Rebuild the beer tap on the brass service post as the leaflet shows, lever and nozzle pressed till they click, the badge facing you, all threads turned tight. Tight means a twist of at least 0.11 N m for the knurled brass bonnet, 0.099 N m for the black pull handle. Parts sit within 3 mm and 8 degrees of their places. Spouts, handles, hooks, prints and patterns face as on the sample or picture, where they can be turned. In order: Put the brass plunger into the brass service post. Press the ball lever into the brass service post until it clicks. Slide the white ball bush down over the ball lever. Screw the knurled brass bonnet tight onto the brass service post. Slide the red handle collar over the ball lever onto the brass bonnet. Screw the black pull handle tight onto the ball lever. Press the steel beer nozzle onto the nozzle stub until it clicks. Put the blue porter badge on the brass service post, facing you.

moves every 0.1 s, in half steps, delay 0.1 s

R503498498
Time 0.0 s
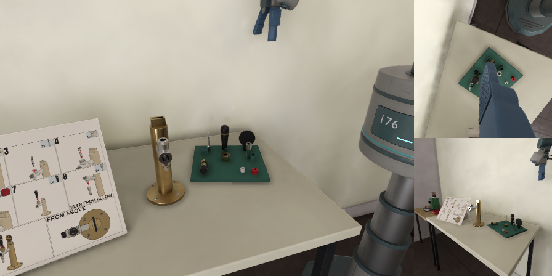C525 R557521493501600500537500407090e621406445

R503500498
R504508499e497512502
R504518499e498524501
R504530499e498536501
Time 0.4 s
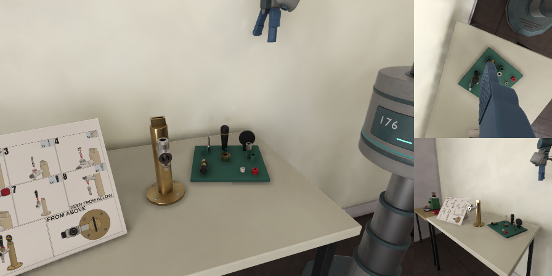C525 R557524493501600500537500407090e621408445

R502538499e497542502
R502546499e495546504
R503552498e494548505
R504546499e497546502
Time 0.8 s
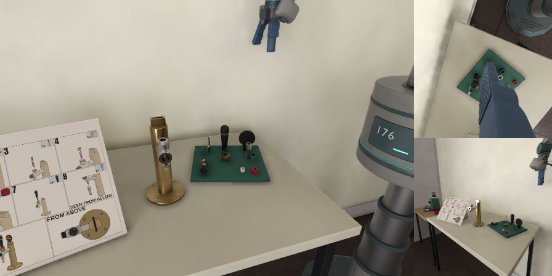C525 R557534493501600500537499407090e620417445

R504540499e498544501
R503536500e498544501
R503540498e497544502
R502538499e498544501
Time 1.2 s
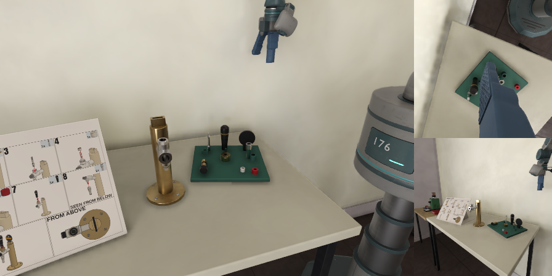C525 R557543493501600500537500407090e620426445

R502540499e498544501
R503540498e498544501
R504540499e498544501
R504538499e498544501
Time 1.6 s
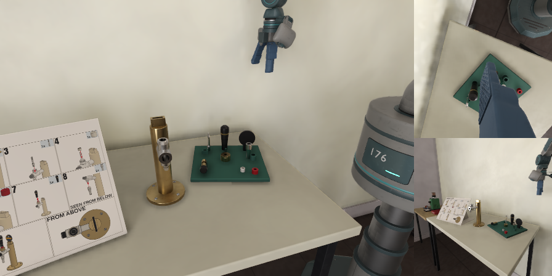C525 R557552493501600500537500407090e620435445

R503540500e497544502
R502538499e498542501
R502536499e498542501
R503538498e498542501
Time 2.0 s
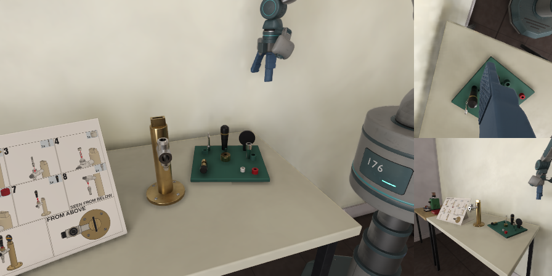C525 R557561493501600500537500407090e620444445

R503538498e498542501
R503540498e498544501
R503540500e498544501
R503540500e498544501
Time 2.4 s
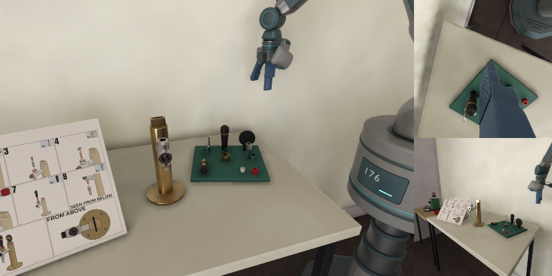C525 R557571493501600500537500407090e620453445

R503532500e500542500
R503524498e503538498
R503512498e502524499
hold
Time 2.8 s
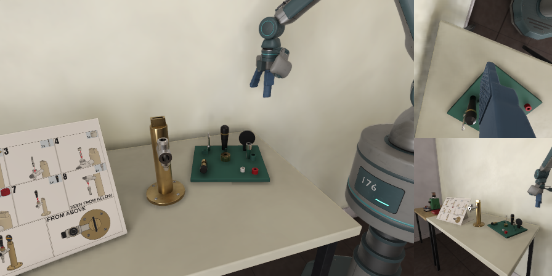C525 R557576493501600500537500407090e621460445

hold
hold
hold
hold
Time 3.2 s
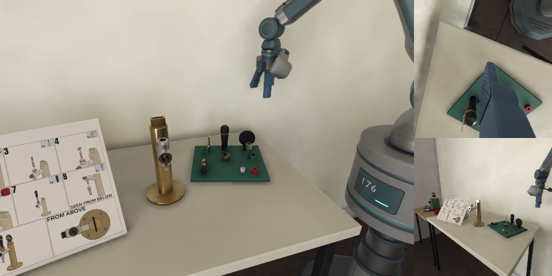C525 R557576493501600500537500407090e621460445

R490494472500512500500
R475490443500526500500
R457486411500540500500
R447486392498548501500
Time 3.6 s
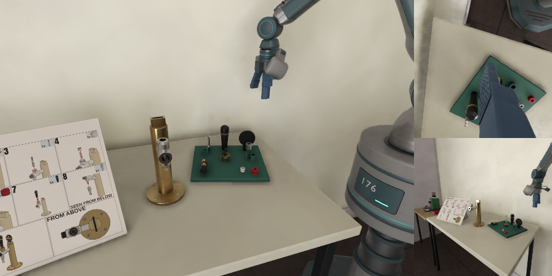C525 R552574483501600500521500402090e620459440

R442486380498554501500
R443486377498556501500
R443486377498556501500
R441486378498556501500
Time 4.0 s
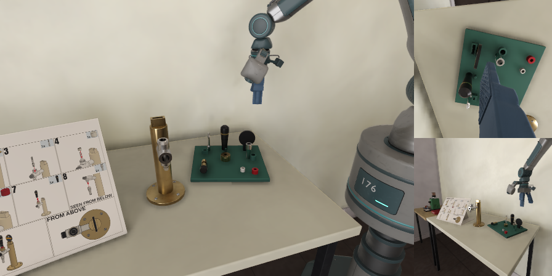C525 R539572458501600500481501402090e616459431

R441488378498556501500
R440486376498556501500
R443486377498556501500
R442486380498554501500
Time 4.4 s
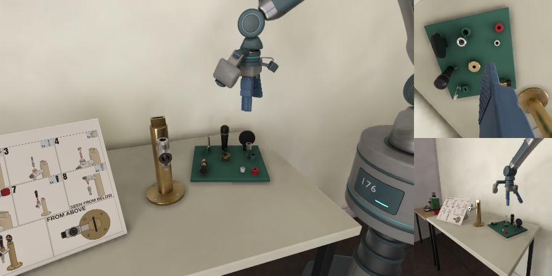C525 R525569429501600501439501421090e610461422

R447488389498550501500
R453490402497544502500
R466494425497534502500
R476496447498524501500
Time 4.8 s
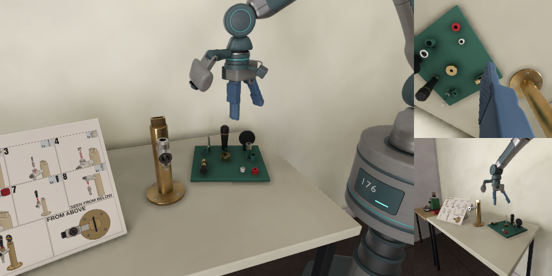C525 R516568412501600500420501440090e603465414

R489498473498512501500
R497498490500504503500
hold
hold
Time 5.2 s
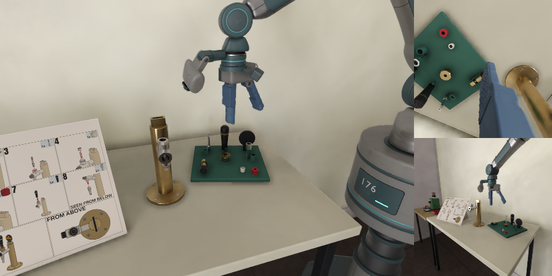C525 R514568409500600500416500445090e602466413

hold
hold
R504496499
R504494499
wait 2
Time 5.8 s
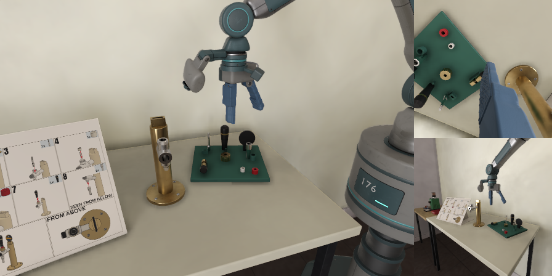C525 R514568409500600500417500445090e602466413

hold
B502496500
B507486500
B514472500
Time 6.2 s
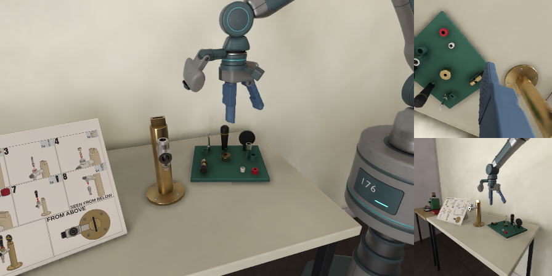C525 R513567410499600500417500445090e600466415

B520459500
R498500507499500498500 B524451499
B524451499
B521456500
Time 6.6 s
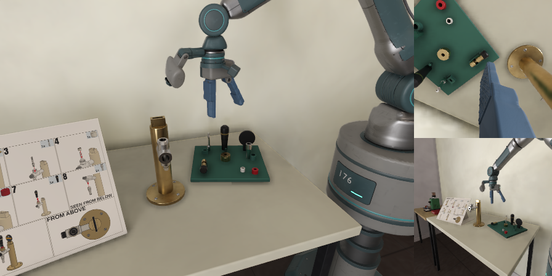C525 R496568425500600500416500445090e585466429

B516466500
B510480500
R506496495
hold
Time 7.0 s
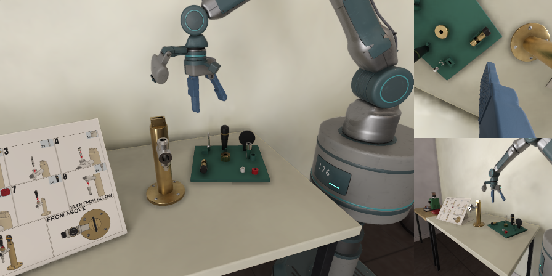C525 R489568432500600500416500445090e577466436

hold
hold
hold
hold
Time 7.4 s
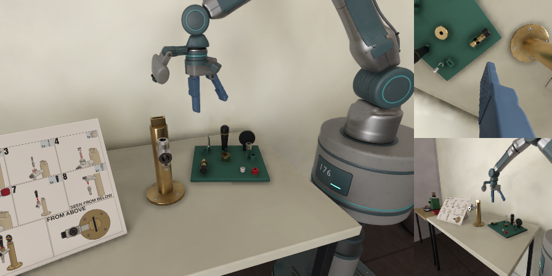C525 R489568432500600500417500445090e577466436

hold
R504518492498510501460
R503544485498520504460
R501578476498534507460
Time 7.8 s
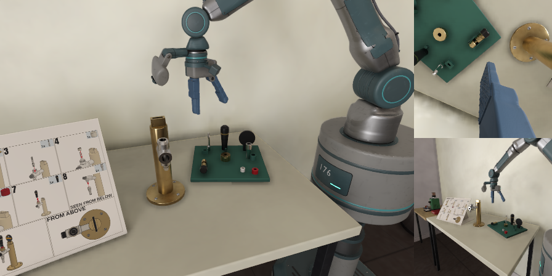C525 R489572430499600499413499451089e576467435

R502600470496542508500
R502612470496546511464
R502608473497546512500
R502596480497542510500
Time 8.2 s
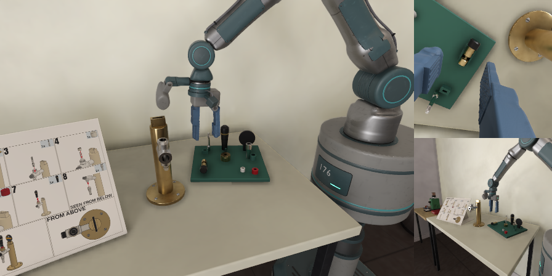C525 R489595424492600498402492481035e569472433

R503580488499534508500
R502558496499526508500
R503538498499518506500
R502518499
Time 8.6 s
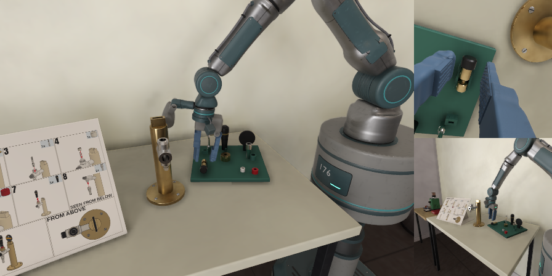C525 R489609423487599500401487502035e564477431

hold
R503498500500500500500
hold
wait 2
R503518498
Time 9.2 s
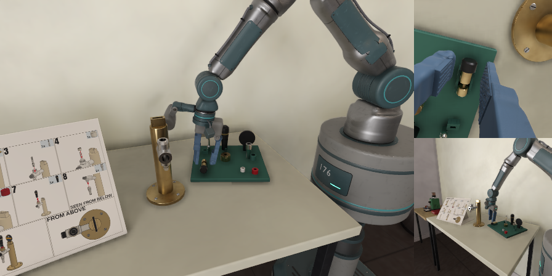C525 R489610423487599500401487503035e564477431

R502536496
R500546497
R500540497501500502500
R504532499
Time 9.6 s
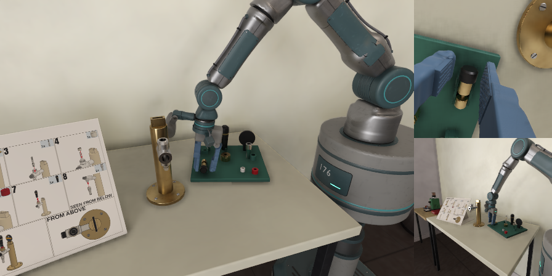C525 R488618422487599500401487503035e559482430

R504524499
R503512500
hold
hold
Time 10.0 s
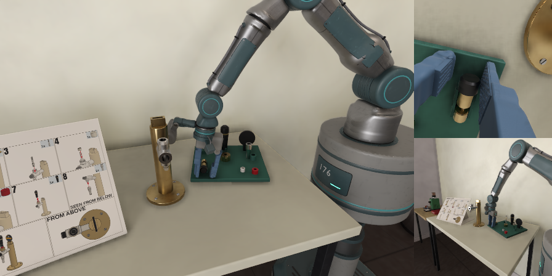C525 R489622422486599500401486503035e558484429

R504496499500500500481
R506496498
hold
hold
hold
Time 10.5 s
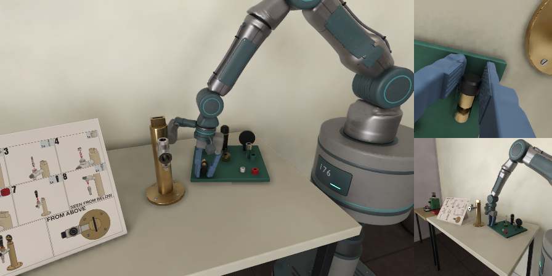C525 R489622422486599500401486503022e558484429

R503498500500500500492
hold
hold
R502472499
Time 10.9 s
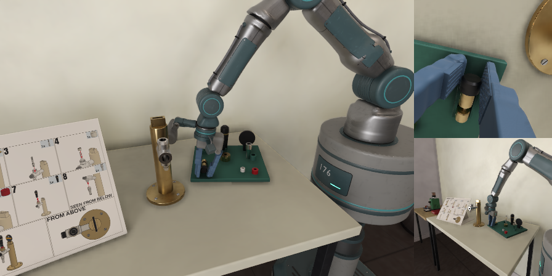C525 R489622422487599500401487503022e558484429

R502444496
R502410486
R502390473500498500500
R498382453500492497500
